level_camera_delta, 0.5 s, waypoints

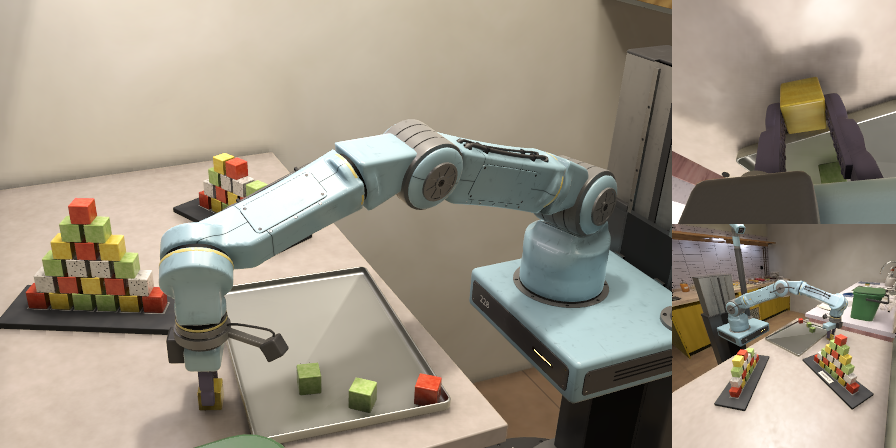R -166 634 778, -1 100 0, -4 0 100, 30. Base. Camera 1543, 0 45 89, 100 0 0

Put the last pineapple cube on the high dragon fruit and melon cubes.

R499463530500507500499
